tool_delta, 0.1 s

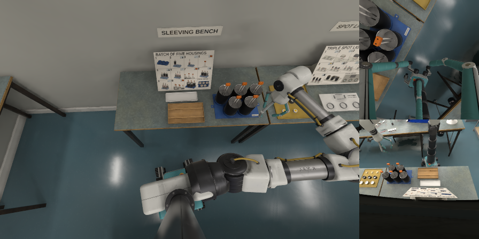R 485 870 373, 0 99 -14, 5 -14 -99, 63, tips 0 -38 188, 33 19 188, -33 19 188. Base. Camera 1159, -1 93 36, 100 1 0

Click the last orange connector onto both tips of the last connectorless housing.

done
